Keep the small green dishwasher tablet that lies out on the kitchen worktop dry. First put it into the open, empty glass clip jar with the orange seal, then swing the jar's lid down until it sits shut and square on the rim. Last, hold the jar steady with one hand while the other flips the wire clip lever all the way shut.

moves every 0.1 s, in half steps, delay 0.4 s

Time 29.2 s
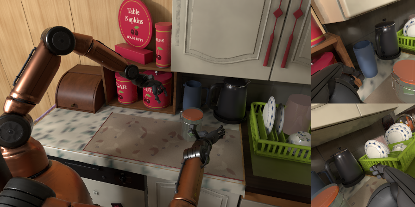C531 R549650443481525595598500520080t513469589i518610590m504611591r489611588e501642324 L506636484546585475452500412040t512497605i513425605m505463562r492466556e415557443

hold
hold
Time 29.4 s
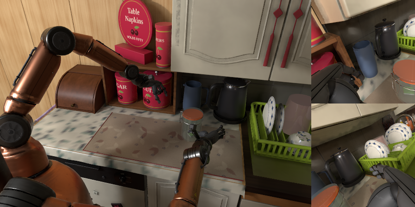C531 R549650443481525595598500520080t513469589i518610590m504611591r489611588e501642324 L506636484546585475452500412040t512497605i513425605m505463562r492466556e415557443

hold
hold
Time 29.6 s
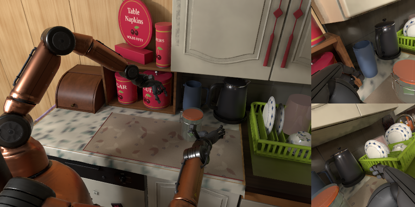C531 R549650443481525595598500520080t513469589i518610590m504611591r489611588e501642324 L506636484546585475452500412040t512497605i513425605m505463562r492466556e415557443

done
